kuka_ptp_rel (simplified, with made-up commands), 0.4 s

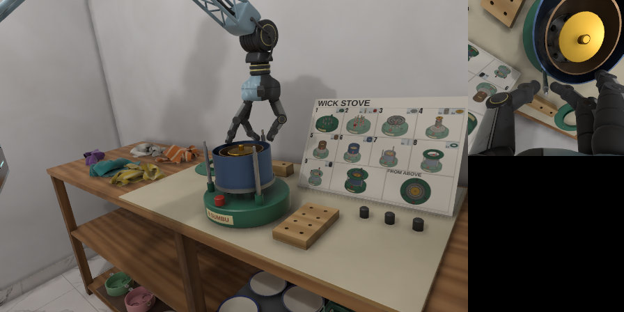R joints -3 45 2 83 0 54 -136, 820 61 209, -4 3 -100, -77 64 5, 18, tips 0 -23 175, 30 100 175, 0 18 177, -30 99 175. Torso joints 597. Camera 294 -673 419, 47 83 -28, 85 -52 -12

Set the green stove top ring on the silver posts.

PTP_REL {A1 0.08, A2 -1.06, A3 0.15, A4 -0.32, A5 -0.10, A6 1.37, A7 0.12}
GRIP(21.1)
SET_thumb({thumb_x 0.0, thumb_y 0.8, thumb_z 1.1})
SET_index({index_x 0.0, index_y 18.7, index_z -13.5})
SET_middle({middle_x 0.0, middle_y 2.9, middle_z 1.0})
SET_ring({ring_x 0.0, ring_y 17.4, ring_z -12.5})
